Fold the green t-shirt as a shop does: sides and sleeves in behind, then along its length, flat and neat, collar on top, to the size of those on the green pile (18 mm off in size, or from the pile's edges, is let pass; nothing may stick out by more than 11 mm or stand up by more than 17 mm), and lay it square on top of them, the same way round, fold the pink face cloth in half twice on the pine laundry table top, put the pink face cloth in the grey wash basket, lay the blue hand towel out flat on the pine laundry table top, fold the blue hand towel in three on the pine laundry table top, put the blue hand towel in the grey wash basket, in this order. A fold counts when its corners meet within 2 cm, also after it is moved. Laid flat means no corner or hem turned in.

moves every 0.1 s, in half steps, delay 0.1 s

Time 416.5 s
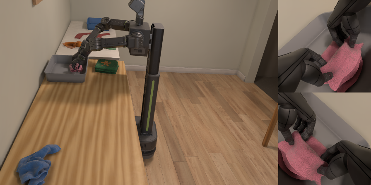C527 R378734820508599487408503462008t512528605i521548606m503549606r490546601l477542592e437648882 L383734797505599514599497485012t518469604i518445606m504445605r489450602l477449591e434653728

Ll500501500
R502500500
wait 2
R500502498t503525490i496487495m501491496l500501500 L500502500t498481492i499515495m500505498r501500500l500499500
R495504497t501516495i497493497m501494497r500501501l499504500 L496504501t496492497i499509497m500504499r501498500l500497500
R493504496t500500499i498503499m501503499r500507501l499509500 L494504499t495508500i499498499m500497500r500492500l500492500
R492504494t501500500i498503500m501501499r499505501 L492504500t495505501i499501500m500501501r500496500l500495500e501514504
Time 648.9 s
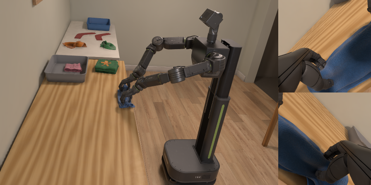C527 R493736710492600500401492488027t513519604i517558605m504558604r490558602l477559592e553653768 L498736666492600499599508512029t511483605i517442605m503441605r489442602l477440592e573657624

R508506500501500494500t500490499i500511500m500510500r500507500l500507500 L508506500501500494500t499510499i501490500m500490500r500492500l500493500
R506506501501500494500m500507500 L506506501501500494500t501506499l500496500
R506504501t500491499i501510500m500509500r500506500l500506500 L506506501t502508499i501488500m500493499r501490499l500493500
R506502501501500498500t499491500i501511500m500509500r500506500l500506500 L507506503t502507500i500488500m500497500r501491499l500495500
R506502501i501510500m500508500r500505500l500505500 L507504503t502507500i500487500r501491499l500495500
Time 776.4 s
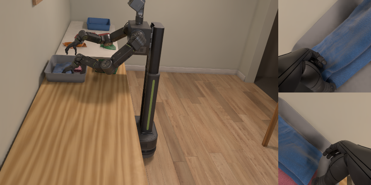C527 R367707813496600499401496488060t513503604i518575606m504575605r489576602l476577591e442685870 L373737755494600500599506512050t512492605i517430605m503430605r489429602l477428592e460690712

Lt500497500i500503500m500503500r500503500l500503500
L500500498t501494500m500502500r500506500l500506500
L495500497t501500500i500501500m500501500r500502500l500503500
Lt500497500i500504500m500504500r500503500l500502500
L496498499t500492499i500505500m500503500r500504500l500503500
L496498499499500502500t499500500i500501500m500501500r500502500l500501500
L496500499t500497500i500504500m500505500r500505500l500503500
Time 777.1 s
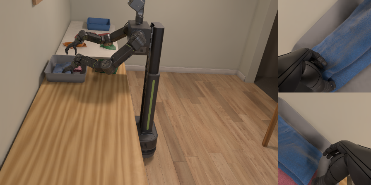C527 R367707813496600499401496488060t513503604i518575606m504575605r489576602l476577591e442685870 L372737754494600500599506512040t513487605i517434606m503434605r489434602l477433592e460689712

L496500499t500497500i500505500l500503500
L496500499500500502500i500505500m500505500r500505500
L496500499t500496500i500506500m500505500r500504500l500503500
L496500499500500502500t500496500i500506500m500505500r500505500l500503500
L496498499t500496500i500505500m500505500l500503500
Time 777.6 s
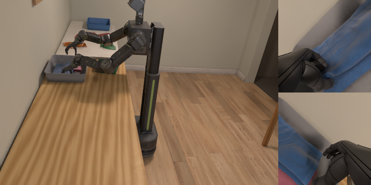C527 R367707813496600499401496488060t513503604i518575606m504575605r489576602l476577591e442685870 L371737754492600499599508512029t513482604i517440606m503440605r489441602l477437592e459689713

L496498499t500496500i500506500m500505500r500505500l500504500
L496498499500500502500t500496500m500505500l500504500
L496500499t500496500i500505500m500505500r500505500l500504500
L496500499t500496500l500505500
L496498499t500495500i500506500m500505500r500506500l500506500
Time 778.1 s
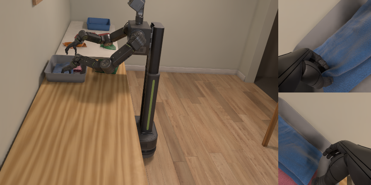C527 R367707813496600499401496488060t513503604i518575606m504575605r489576602l476577591e442685870 L369736754491600499599509512017t513476605i517447606m503447605r489447602l477443592e459689713

L498498500500500498500t500495500i500507500m500505500r500506500l500506500
L498498500t500494500i500507500m500505500r500506500l500506500
L500500500500500498500t500493500i500508499m500506500r500506500l500506500
Lt500492499i500509497m500506499r500506500l500506500
Lt500496498m500507499r500506500l500506499
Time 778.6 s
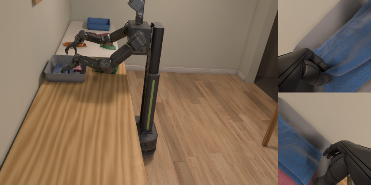C527 R367707813496600499401496488060t513503604i518575606m504575605r489576602l476577591e442685870 L368736754492600499599508512009t513474606i518453607m503452606r489456603l477452592e458689714

Li500504499m500507499l500506499
Lt501484496i499507498m501504498r500503499
Lt502471490i498513495m501506496
Lt504461482i498518491m501509494
Lt505462480i498520490
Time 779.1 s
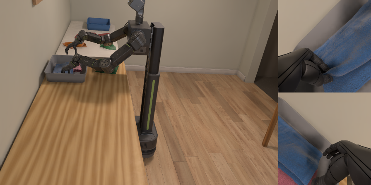C527 R367707813496600499401496488060t513503604i518575606m504575605r489576602l476577591e442685870 L368736754492600499599508512005t512473606i518456606m504454606r489462602l477460591e458688714

L502500500t505463481
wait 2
L500498500
L500494500500500502500
L498490500
L498488500499500504500
L496484501499500504500
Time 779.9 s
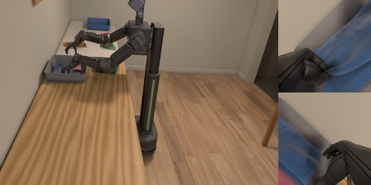C527 R367707813496600499401496488060t513503604i518575606m504575605r489576602l476577591e442685870 L368736754492600499599508512004t512471605i518456606m503454606r489462602l477460591e458688714

L496482501499500506500
L496480501499500506500
L496480501499500506500m501511494
L496478501499500506500
L496478501499500506500e493490497
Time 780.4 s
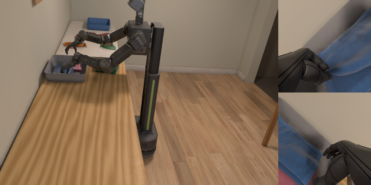C527 R367707813496600499401496488060t513503604i518575606m504575605r489576602l476577591e442685870 L367732754488599499599512512003t512470605i518455606m504454606r489462602l477460591e458688714

L496476501499500506500
L496478501499500506500
L496478501499500506500
L497480503
L499480502499500504500
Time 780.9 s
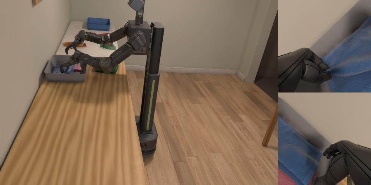C527 R367707813496600499401496488060t513503604i518575606m504575605r489576602l476577591e442685870 L365727754483599498598517512003t513470605i518455606m505453606r489462602l477460591e457686713

L499482502499500504500
L498484500499500504500
L498486500
L500490502500500502500
L502494501500500502500
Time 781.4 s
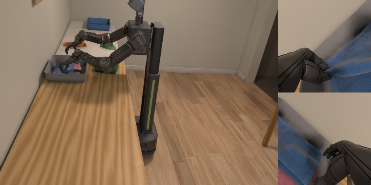C527 R367707813496600499401496488060t513503604i518575606m504575605r489576602l476577591e442685870 L364724755480598497597520512003t513470605i518455606m505453606r489462602l477460591e457686712

hold
hold
hold
L504498501
L506498501
L508498500
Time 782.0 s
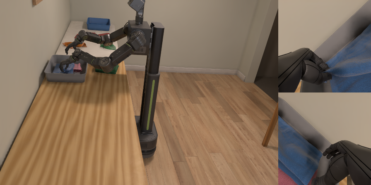C527 R367707813496600499401496488060t513503604i518575606m504575605r489576602l476577591e442685870 L364723755480598498597520512003t513470605i518455606m505453606r489462602l477460591e457686712

L511496502
L513496501
L515496501
L513498501
L513498501
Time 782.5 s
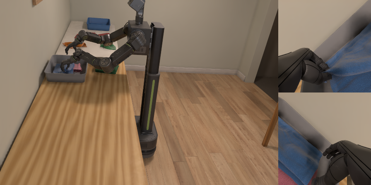C527 R367707813496600499401496488060t513503604i518575606m504575605r489576602l476577591e442685870 L366723755480598498597521512003t513470605i518455606m505453606r489462602l477460591e458686711

L511498502
L511498502500500502500
hold
hold
L502498500
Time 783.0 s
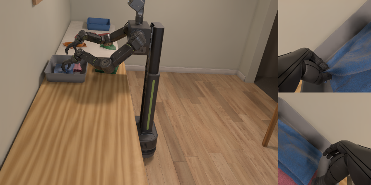C527 R367707813496600499401496488060t513503604i518575606m504575605r489576602l476577591e442685870 L368723755479598498597521512003t513470605i518455606m505453606r489462602l477460591e459687710

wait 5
L502496501
hold
hold
hold
L503504497
L503510497
L505514495499500502500
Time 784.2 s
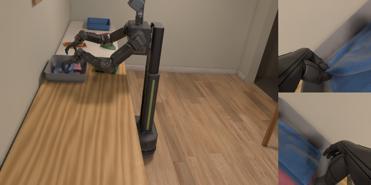C527 R367707813496600499401496488060t513503604i518575606m504575605r489576602l476577591e442685870 L368722755479598498597521512003t513470605i518455606m505453606r489462602l477460591e459687710

L505516497
L507518494499500504500
L507522494499500504500
L509524494499500506500
L511524495499500506500
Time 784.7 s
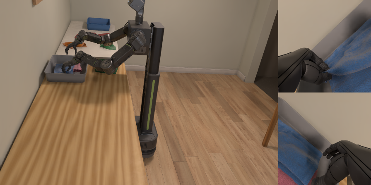C527 R367707813496600499401496488060t513503604i518575606m504575605r489576602l476577591e442685870 L369727754477597497597523511003t513470605i518455606m505453606r489462602l477460591e461689710

L513524495500500508500
L513522495498500509500
L511520493e509506494
L509518494499500506500
L507516494
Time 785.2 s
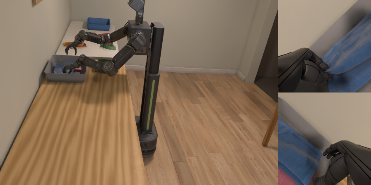C527 R367707813496600499401496488060t513503604i518575606m504575605r489576602l476577591e442685870 L371732753472596496595528511003t513469605i518454606m505453606r489462602l477460591e464692709

L507514496499500504500
hold
hold
hold
L502500501
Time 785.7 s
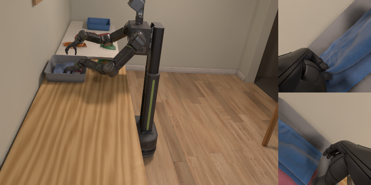C527 R367707813496600499401496488060t513503604i518575606m504575605r489576602l476577591e442685870 L371735752469595496594531511003t513469605i518454607m505453607r489462602l477460591e466693708

L504500501t503473487i498517492m499510495r500498500l500498501
Lt501490496i499504498m499502498r499491501l499492501
L506500501502500500500t500498499i499500498m499501498r500492500l500493500
L509498502t500505500i500494499m500495499r500489500l500490500
L509498502t500501500i500499499m500500499r501496500l500496500
L511498502t500505500i500494499m500495499r501493500l500494500
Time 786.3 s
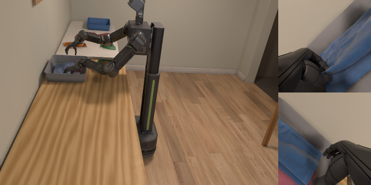C527 R367707813496600499401496488060t513503604i518575606m504575605r489576602l476577591e442685870 L372735753470595497595530511010t512472605i518449606m503449606r489451602l476450592e466693708

L513498501t500502499i500497498m500499499r500497500
L517496502t500508499i500492499m500493500r500492500l500492500
L519494502t500502499i500498500m500498500r500497500l501496500
L521494501t500506500i500495501m500494500r500493500l501492500
L521494501r500496500l500495500
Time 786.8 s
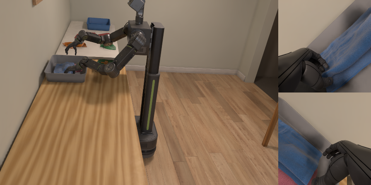C527 R367707813496600499401496488060t513503604i518575606m504575605r489576602l476577591e442685870 L375735753470595497595531511022t512478604i518443605m503444605r490444602l477443592e468694707

L519490504t500509500i500492500m500491500r500491500l500491500
L515484503t500502500i500498500m500497500r500498500l500498500
L513470501500500498500t500506500i500494500m500494500r500494500l500494500
L509456502501502496500t500502500i500498500m500498500r500498500l500498500
L506446501501500494500t500508500i500492500m500492500r500492500l500493500
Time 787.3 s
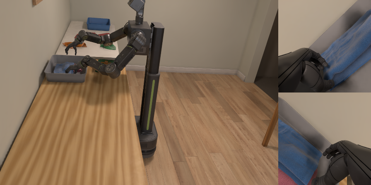C527 R367707813496600499401496488060t513503604i518575606m504575605r489576602l476577591e442685870 L379731753470595497595530511036t512485604i518436605m503436605r489436602l477434592e470694705

L502446501500500492500t500502500i500498500m500498500r500498500l500497500
L498450500502500489500t500507500i500494500m500494500r500493500l500494500e476472495
L496454499502500489500t500502500i500498500m500499500r500498500l500499500
L494458499501500487500t501507500i500493500m500493500r500493500l501497500
L492460500501500485500l500496499
